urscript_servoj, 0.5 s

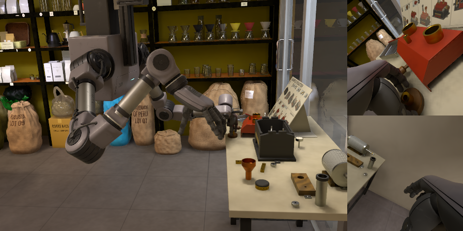R joints 26 51 125 51 -102 27, 490 -410 347, 0 0 -100, 100 1 0, 96, tips 15 -12 123, 26 105 124, 5 106 125, -16 106 122, -40 102 103. L joints 11 22 83 -15 -88 81, 458 533 31, 0 1 -100, -10 -100 -1, 47, tips 15 -13 124, 23 -76 125, 5 -74 125, -11 -40 65, -27 -37 58. Torso joints 478. Base. Camera 696 -1315 662, -29 92 -27, 96 29 -5
servoj([0.4601, 0.8848, 2.1861, 0.8937, -1.7771, 0.4714]) # right
rq_move(0) # right
set_thumb([0.015, -0.012, 0.123]) # right
set_index([0.026, 0.105, 0.124]) # right
set_middle([0.005, 0.106, 0.125]) # right
set_ring([-0.016, 0.106, 0.122]) # right
set_little([-0.040, 0.102, 0.103]) # right
servoj([0.1856, 0.3901, 1.4505, -0.2595, -1.5446, 1.4107]) # left
rq_move(130) # left
set_thumb([0.015, -0.013, 0.124]) # left
set_index([0.023, -0.076, 0.125]) # left
set_middle([0.005, -0.074, 0.125]) # left
set_ring([-0.011, -0.040, 0.065]) # left
set_little([-0.027, -0.037, 0.058]) # left
set_torso([0.478])
set_base([0.000, 0.000, 0.0000])

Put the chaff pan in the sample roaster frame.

servoj([0.1855, 0.3910, 1.4562, -0.2590, -1.5495, 1.4094]) # left
rq_move(149) # left
set_thumb([0.015, -0.019, 0.124]) # left
set_index([0.023, -0.075, 0.125]) # left
set_middle([0.005, -0.075, 0.125]) # left
set_ring([-0.011, -0.040, 0.066]) # left
set_little([-0.027, -0.037, 0.059]) # left
